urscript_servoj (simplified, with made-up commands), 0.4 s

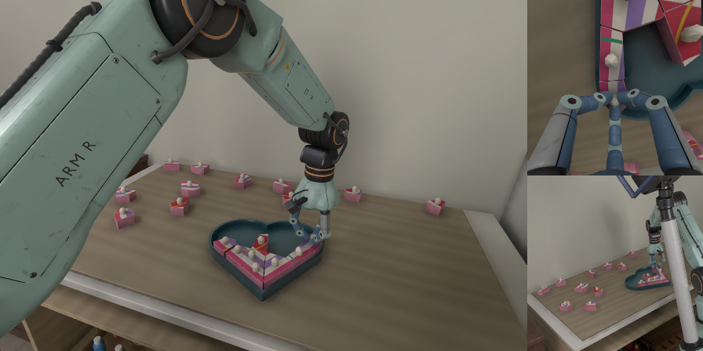R joints 22 31 86 6 52 -61, 498 -203 55, 1 0 -100, 81 59 1, 8, tips 0 -12 144, 10 6 143, -11 6 143. Torso joints 164. Base. Camera -73 -270 452, 87 28 -40, 32 -95 2
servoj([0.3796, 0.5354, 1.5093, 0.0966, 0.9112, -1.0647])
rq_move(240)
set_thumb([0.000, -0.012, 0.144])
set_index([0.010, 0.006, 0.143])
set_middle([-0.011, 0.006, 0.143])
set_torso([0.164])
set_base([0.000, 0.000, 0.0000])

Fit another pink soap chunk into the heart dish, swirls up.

servoj([0.3795, 0.5356, 1.5099, 0.0956, 0.9112, -1.0644])
rq_move(243)
set_thumb([0.000, -0.014, 0.144])
set_middle([-0.011, 0.007, 0.143])
set_base([0.000, 0.000, -0.0003])
